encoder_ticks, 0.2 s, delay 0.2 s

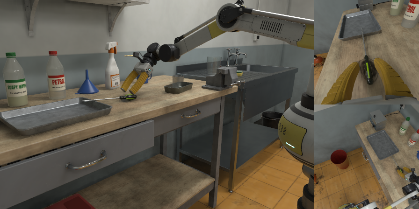R joints 44 77 115 47 89 -89, 727 -404 945, 52 52 -68, 71 -71 0, 47. Torso joints 186. Camera 588 738 1194, 0 -96 -27, -100 0 0
2546,2925,3355,2584,3061,1033,47,186

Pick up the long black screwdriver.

2543,2958,3382,2584,3054,1039,38,186
